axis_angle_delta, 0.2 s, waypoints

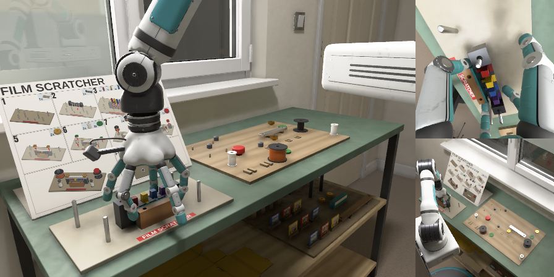R 278 516 804, 0 -1 -100, 59 -81 1, 86, tips 0 -52 147, 93 -30 143, 27 37 146, -31 45 147, -94 -31 143. Base. Camera -280 626 1103, 88 -37 -29, -39 -92 -2

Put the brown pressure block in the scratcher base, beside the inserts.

position: 0.0 0.0 0.2; rotation: 0.61 0.05 0.79 0.6; gripper: 8.6; thumb: 0.0 -0.1 0.0; index: -0.3 0.1 0.2; middle: -0.1 -0.1 0.0; ring: 0.0 0.1 0.0; little: 0.4 0.2 0.1
base: 0.0 0.0 0.0
